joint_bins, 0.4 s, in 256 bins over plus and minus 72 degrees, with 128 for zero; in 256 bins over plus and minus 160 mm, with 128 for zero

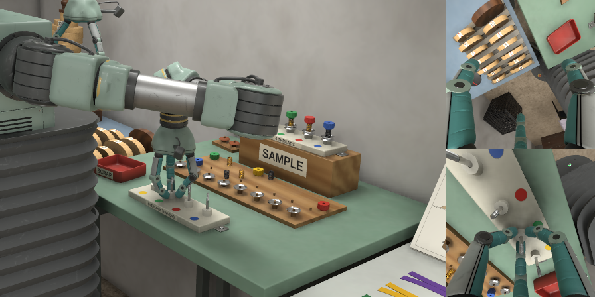R joints 80 48 -91 136 -135 108 113, 347 -192 33, 0 0 -100, -50 87 0, 17, tips 0 -15 146, 14 9 146, -15 9 147. L joints 121 51 -95 120 -104 119 -60, 382 231 260, 0 0 -100, 0 -100 0, 142, tips 0 82 147, 71 -41 147, -71 -41 147. Torso joints 301. Base. Camera -494 -1268 559, 64 70 -30, 75 -66 4

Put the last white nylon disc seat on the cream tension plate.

137 128 134 129 138 135 126 65 128 119 128 136 132 128 121 132 128 128 128 128 128 128 128 128 255 128 128 128 128 128 128 128 128 128 128 128 128 128
